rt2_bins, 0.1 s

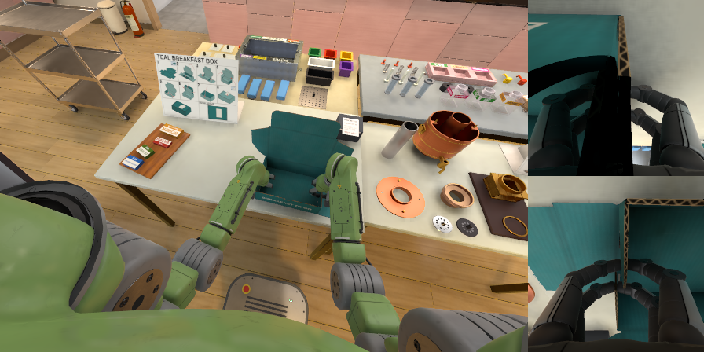R 525 -138 819, 19 0 -98, 1 100 0, 0, tips 18 3 136, 18 16 137, -18 7 135, -18 -7 135. L 550 125 787, 42 -4 -91, 7 100 -1, 7, tips 19 11 128, 18 -12 128, -18 -12 129, -18 10 129. Base. Camera 99 15 1558, 52 11 -85, 21 -98 0

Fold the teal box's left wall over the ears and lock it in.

0 128 128 128 128 128 128 255 128 128 128 128 128 128 128 128 128 128 128 128 127 128 126 128 128 128 243 128 128 128 128 128 128 128 127 128 128 128 128 128 128 128
